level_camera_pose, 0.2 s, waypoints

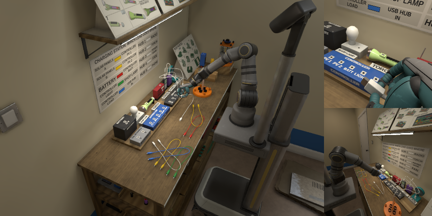R 130 853 1259, -21 83 -51, -92 0 39, 0, tips 15 30 90, 16 46 92, 6 37 53. Base. Camera 1002, 0 60 80, 100 0 0
R533713565479583449408500539000t500500500i500500500m500500500 B500500500

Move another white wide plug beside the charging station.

R534729571479587456410500544000t503522483i506479482m500500501
